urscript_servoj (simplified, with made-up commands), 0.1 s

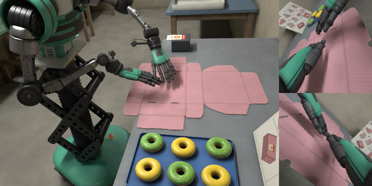R joints -13 15 -24 129 -12 -63 22, 393 -95 836, 19 2 -98, 97 15 19, 30, tips 56 104 74, 27 144 97, 4 153 102, -18 145 97, -40 123 85. L joints 63 44 -85 99 68 -37 -9, 468 44 822, 6 -3 -100, -45 89 -5, 29, tips 55 -104 75, 26 -141 100, 4 -153 102, -18 -145 98, -40 -123 85. Torso joints 294. Base. Camera 625 -989 1442, -21 80 -56, 98 19 -10
right: servoj([-0.2222, 0.2575, -0.4206, 2.2564, -0.2051, -1.0917, 0.3878])
right: rq_move(176)
right: set_thumb([0.056, 0.104, 0.074])
right: set_index([0.027, 0.144, 0.097])
right: set_middle([0.004, 0.153, 0.102])
right: set_ring([-0.018, 0.145, 0.097])
right: set_little([-0.040, 0.123, 0.085])
left: servoj([1.0944, 0.7651, -1.4861, 1.7291, 1.1928, -0.6436, -0.1560])
left: rq_move(179)
left: set_thumb([0.055, -0.104, 0.075])
left: set_index([0.026, -0.141, 0.100])
left: set_middle([0.004, -0.153, 0.102])
left: set_ring([-0.018, -0.145, 0.098])
left: set_little([-0.040, -0.123, 0.085])
set_torso([0.294])
set_base([0.000, 0.000, 0.0000])

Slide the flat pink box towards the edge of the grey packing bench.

right: servoj([-0.1532, 0.2748, -0.3788, 2.1240, -0.1676, -0.9158, 0.3880])
right: set_middle([0.005, 0.153, 0.102])
left: servoj([1.0086, 0.8275, -1.4350, 1.8032, 0.9193, -0.5921, 0.1461])
left: rq_move(178)
left: set_index([0.027, -0.144, 0.096])
